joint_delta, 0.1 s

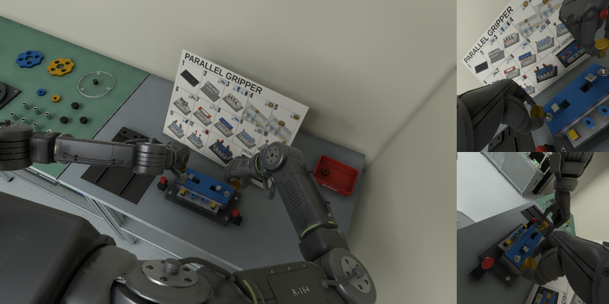R joints 31 50 -51 88 91 -62 -70, 454 -220 119, 1 -1 -100, 5 100 0, 11, tips 13 23 104, 13 56 105, 6 38 53, -9 35 47, -18 35 43. L joints 44 13 -83 92 10 -75 75, 465 -56 115, 0 0 -100, -99 15 0, 12, tips 13 -22 104, 13 -55 105, 5 -38 53, -8 -35 47, -18 -35 43. Torso joints 934. Base. Camera 70 -265 876, 53 11 -84, 28 -96 6

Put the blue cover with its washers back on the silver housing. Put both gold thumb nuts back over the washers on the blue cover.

R546461458467524410376489t501513496i503487496m500500501r500499501l500500500 L500499500501499497501488t501486496i502514496m500500501r500500500l500500500 T499 B500500500
